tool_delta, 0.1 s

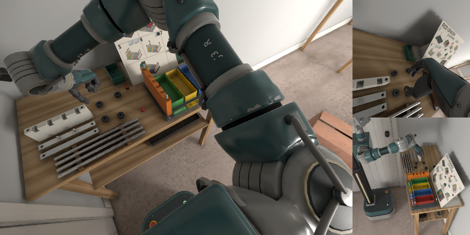R -309 430 355, 1 100 0, 8 0 100, 35, tips 14 22 125, 24 72 125, 7 72 125, -10 40 66, -22 39 59. Base. Head -32 59. Camera 564, 0 85 52, 100 0 0

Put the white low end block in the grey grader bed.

R544478506500500481499t500500500i500499500m500500500r500500499l500500500 B500500500
